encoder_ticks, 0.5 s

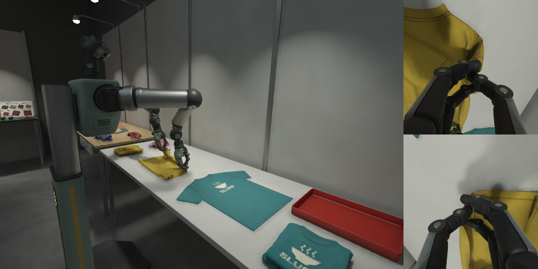R joints 94 36 -124 113 -55 -24 -18, 504 -185 47, 27 -1 -96, -96 1 -27, 0, tips 0 -5 144, 23 -7 141, 0 12 148, -23 -7 142. L joints 94 28 -113 109 -65 -19 -13, 528 117 95, 27 0 -96, 96 -1 27, 0, tips 0 3 142, 23 7 141, 0 -13 149, -23 10 141. Torso joints 779. Base. Camera -231 -1149 533, 66 72 -22, 74 -67 1
3117,2460,635,3329,1428,1774,1846,0,0,-5,144,23,-7,141,0,12,148,-23,-7,142,3113,2371,762,3284,1305,1831,1904,0,0,3,142,23,7,141,0,-13,149,-23,10,141,779,0,0,2048

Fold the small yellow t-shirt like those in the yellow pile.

3102,2476,616,3394,1454,1641,1867,0,0,14,132,23,-8,141,0,-7,141,-23,-8,141,3101,2377,728,3426,1290,1667,2031,0,0,-13,133,23,7,140,0,8,140,-23,11,141,779,0,0,2048
